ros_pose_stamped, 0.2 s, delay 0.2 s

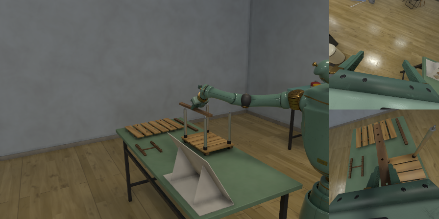R 535 -703 306, 3 -72 -69, -100 -4 -1, 25. L 549 411 360, 77 16 -62, 20 -98 -1, 110. Base. Camera 1471 889 828, -39 -88 -28, -91 42 -4
right_pose: {position: {x: 0.5349, y: -0.7028, z: 0.3060}, orientation: {x: 0.660, y: -0.639, z: 0.287, w: 0.271}}
right_gripper: {position: 0.0251}
left_pose: {position: {x: 0.5492, y: 0.4113, z: 0.3596}, orientation: {x: -0.895, y: -0.087, z: -0.436, w: 0.048}}
left_gripper: {position: 0.1100}
base: {forward: 0.0000, left: 0.0000, turn_left: 0.000}

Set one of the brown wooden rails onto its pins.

right_pose: {position: {x: 0.5318, y: -0.7075, z: 0.3011}, orientation: {x: 0.655, y: -0.645, z: 0.285, w: 0.274}}
right_gripper: {position: 0.0147}
left_pose: {position: {x: 0.5491, y: 0.4114, z: 0.3595}, orientation: {x: -0.895, y: -0.087, z: -0.436, w: 0.048}}
